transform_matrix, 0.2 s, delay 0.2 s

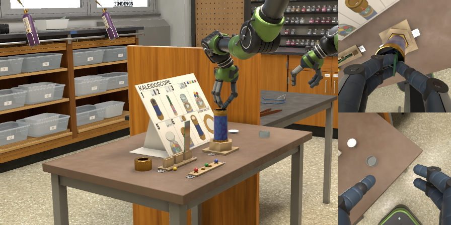R 409 -429 238, 46 -29 -84, -61 -79 -7, 58, tips 0 -38 146, 12 37 146, -12 37 146. L 574 -107 183, 6 13 -99, -46 -88 -14, 0, tips 0 9 145, 12 -7 146, -12 -6 147. Base. Camera -581 1553 540, 64 -74 -19, -76 -65 -2
right matrix: 0.642 -0.612 0.462 0.409 -0.545 -0.788 -0.286 -0.429 0.539 -0.069 -0.840 0.238; gripper: 0.058; thumb: 0.000 -0.038 0.146; index: 0.012 0.037 0.146; middle: -0.012 0.037 0.146
left matrix: 0.886 -0.459 0.062 0.574 -0.463 -0.877 0.130 -0.107 -0.005 -0.144 -0.990 0.183; gripper: 0.000; thumb: 0.000 0.009 0.145; index: 0.012 -0.007 0.146; middle: -0.012 -0.006 0.147
base: 0.000 0.000 0.000

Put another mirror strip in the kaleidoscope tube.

right matrix: 0.642 -0.612 0.462 0.409 -0.545 -0.788 -0.286 -0.429 0.540 -0.068 -0.839 0.238; thumb: 0.000 -0.039 0.145
left matrix: 0.886 -0.459 0.063 0.574 -0.463 -0.877 0.130 -0.107 -0.004 -0.144 -0.990 0.183; gripper: 0.011; thumb: 0.000 0.016 0.145; index: 0.012 -0.015 0.147; middle: -0.012 -0.015 0.147
